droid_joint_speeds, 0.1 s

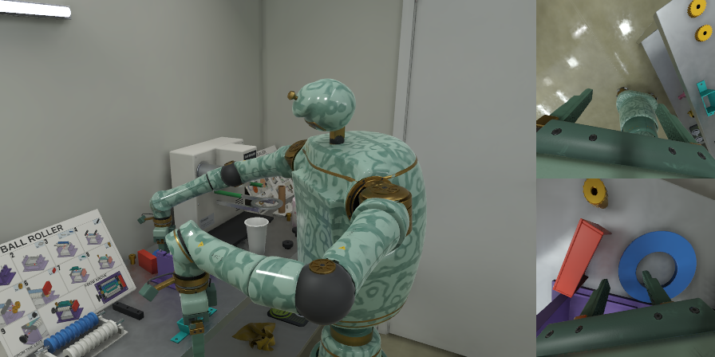R joints 68 54 -79 47 110 -81 -150, 513 -545 797, 1 0 -100, -26 -96 0, 57. L joints 91 49 -87 107 121 -109 94, 468 226 970, 0 0 -100, 0 -100 0, 110. Torso joints 328. Base. Camera 516 964 1520, -25 -93 -28, -96 27 -1

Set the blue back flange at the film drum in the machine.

[-0.01, 0.01, 0.00, 0.01, 0.00, 0.01, 0.00, 0.51, 0.00, 0.00, 0.00, 0.00, 0.00, 0.00, 0.00, 0.00, 0.000, 0.000, 0.000, 0.00]
